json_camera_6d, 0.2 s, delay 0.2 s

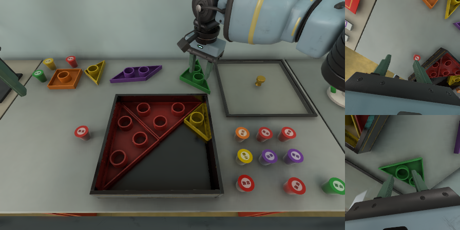R 92 -147 560, 0 57 82, -80 -49 34, 49. L -341 -40 323, 0 57 82, 91 -34 24, 60. Base. Head 0 55. Camera 419, 0 -58 -82
{"right": {"position": [0.092, -0.147, 0.560], "rotation": [-0.598, 0.655, -0.462, -0.802, -0.491, 0.341], "gripper": 0.049}, "left": {"position": [-0.341, -0.040, 0.323], "rotation": [-0.418, -0.744, 0.521, 0.908, -0.343, 0.239], "gripper": 0.060}, "base": [0.000, 0.000, 0.000], "head": [0.002, 0.958]}

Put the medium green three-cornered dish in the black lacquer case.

{"right": {"position": [0.092, -0.145, 0.562], "rotation": [-0.594, 0.659, -0.462, -0.805, -0.488, 0.337], "gripper": 0.049}, "left": {"position": [-0.341, -0.040, 0.323], "rotation": [-0.418, -0.744, 0.521, 0.908, -0.343, 0.238], "gripper": 0.060}, "base": [0.000, 0.000, 0.000], "head": [0.000, 0.956]}
